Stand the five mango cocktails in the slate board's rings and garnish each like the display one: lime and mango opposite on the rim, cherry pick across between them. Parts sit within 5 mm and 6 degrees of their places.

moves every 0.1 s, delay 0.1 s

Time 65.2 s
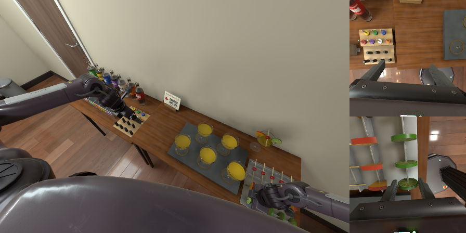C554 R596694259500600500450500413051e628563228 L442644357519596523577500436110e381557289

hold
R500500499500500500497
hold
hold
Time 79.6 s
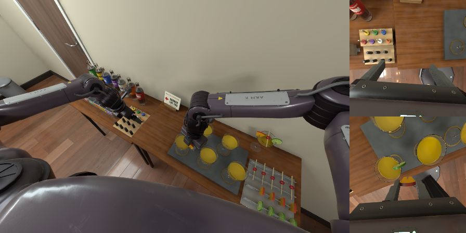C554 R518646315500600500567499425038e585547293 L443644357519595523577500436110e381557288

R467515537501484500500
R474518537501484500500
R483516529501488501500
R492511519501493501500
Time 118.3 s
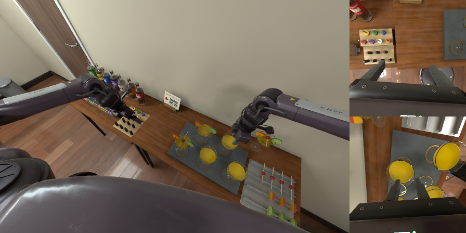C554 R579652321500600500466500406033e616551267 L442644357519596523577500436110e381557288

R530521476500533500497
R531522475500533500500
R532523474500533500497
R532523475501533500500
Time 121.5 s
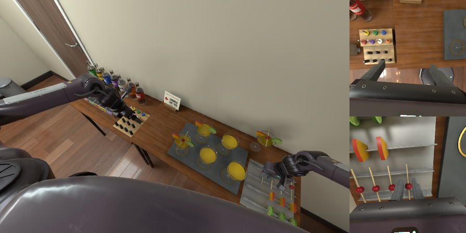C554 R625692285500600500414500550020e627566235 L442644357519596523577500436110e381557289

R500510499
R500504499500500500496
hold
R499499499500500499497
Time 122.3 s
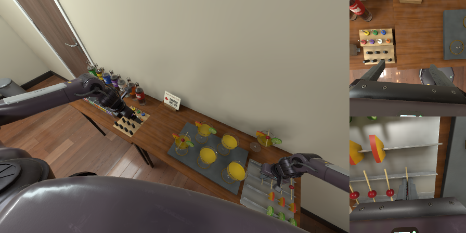C554 R625696285500600500414500550003e625569237 L442644357519596523577500436110e381557289

R499492499500499500500
R498479498500498500500
R496465498501491500500
R491454498500480500500
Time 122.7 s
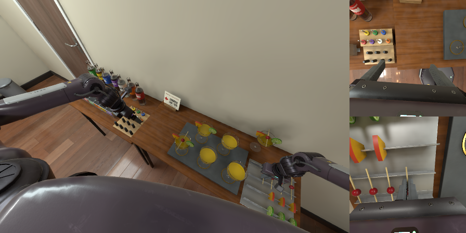C554 R625694285500600499413500550003e626567235 L442644357519596523577500436110e381557288

R488448498500473500500
R486447499500471500500
R486447499500471500500
R486447498499470500500
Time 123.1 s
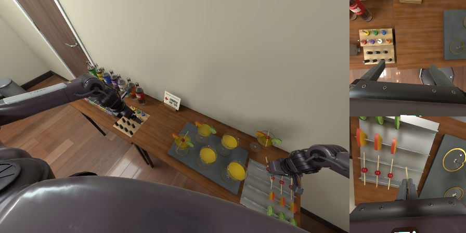C554 R620671285500600501401500515003e629557225 L442644357519596523577500436110e381557289

R486448499499470500500
R485448500500469500500
R481452504500468500500
R476459511499468500500e501494515
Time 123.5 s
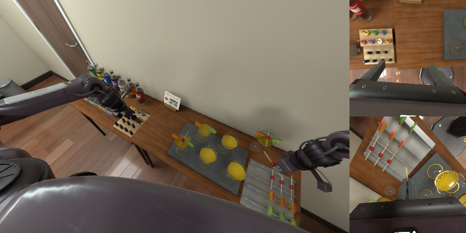C554 R614648285500600501405500470003e629551218 L442644357519596523577500436110e381557289

R470470519499467500500e501495530
R464480527499467500500e500496542
R460490531500468500500e496495550
R459495534500470501500e491489554 Le501500502
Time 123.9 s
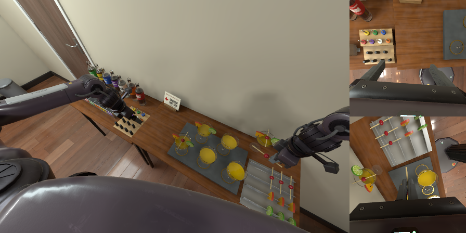C554 R602635293500600500431500428003e630550228 L442645357519596523577500436110e381557289

R458499534500471501500e485482557
R459499534500471500500e480477557
R460498534500471500500e474476556
R459499534501471500500e470482552
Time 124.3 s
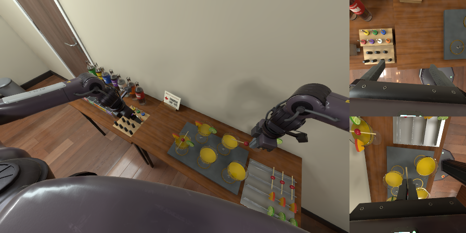C554 R584633309500600500469500405003e624541251 L442644357519596523577500436110e381556288

R460500534501471500500e468492547
R460500535500471500500e465496544
R461503536500470501500e462498541
R464508536501469501500e460502537
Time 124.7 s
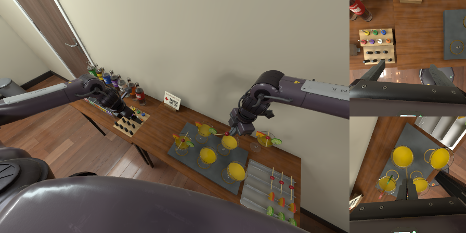C554 R567634325500600499514499401003e611537273 L442645357519596523577500436110e381557288

R469516536501468500500e458506534
R477526535501467500500e459516530
R484533533501468500500
R491538529500471500500
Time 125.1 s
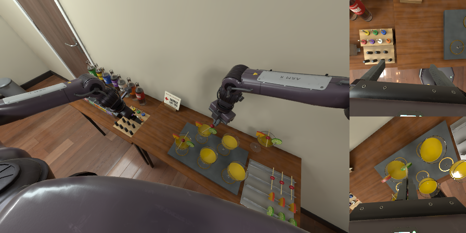C554 R553641342500600500559500419003e594540287 L443645357519595523577500436110e381557288

R496533524501476500500
R499523515501484501500
R501512506501492501500
R502504501501497500500
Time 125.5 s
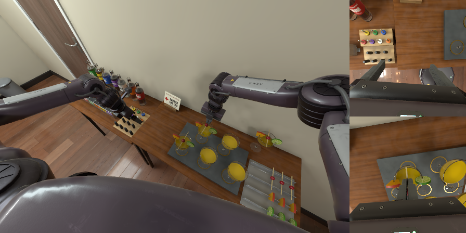C554 R550654352500600499582500443003e580548294 L443645356519596523577500436110e381557288

hold
hold
hold
hold
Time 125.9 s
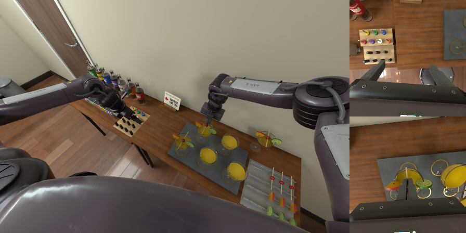C554 R550656353500600500585500447003e579549294 L443645357519596523577500436110e381557288

hold
R502499497
R502499496
hold
hold
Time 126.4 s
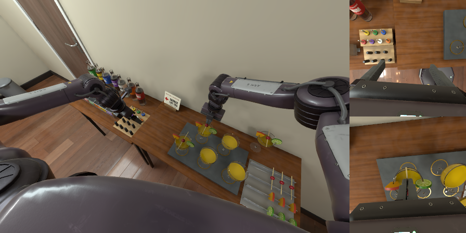C554 R550656353500600500585500447003e580549294 L443645357519596523577500436110e381557288

hold
R501504499
R501509499
R501513498
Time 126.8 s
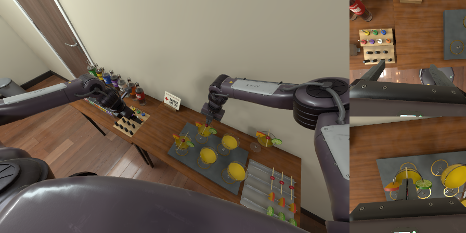C554 R550658353500600500585500447003e580549294 L443645357519596523577500436110e381557288

R501514499
R500513498
R500509498500499500512
R501505498
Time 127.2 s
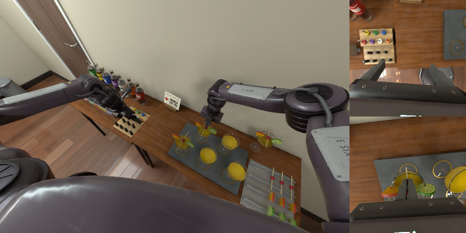C554 R550663353500600500585500447003e578553295 L443645357519596523577500436110e381557288

hold
hold
R501499498
hold
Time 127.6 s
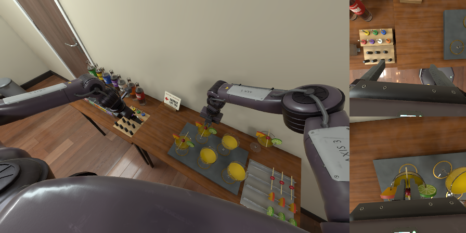C554 R550664353500600500585500448015e577554295 L443645357519596523577500436110e381557288

R501497498
R501487498
R502475498500501500540
R506470494500503501500
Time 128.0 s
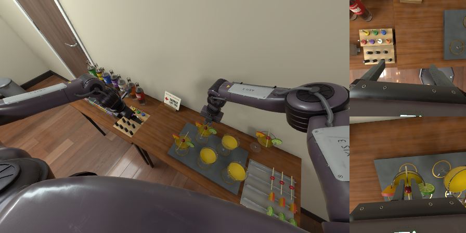C554 R551661353500600500585500448021e578553295 L443645356519596523577500436110e381557288

R512471488500505501500
R525478478500510500500
R536486469500515500500e539487480
R540490465500517500500
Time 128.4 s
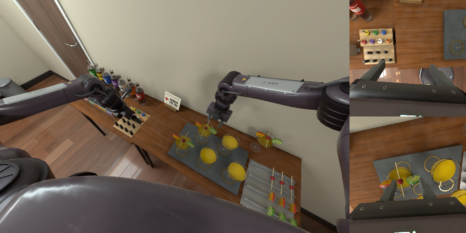C554 R556651348500600500580500440055e589545290 L443645356519595523577500436110e382557288

R540490464500517500500
R538492463499517500500
R536494461499517500500
R533498458500516500500
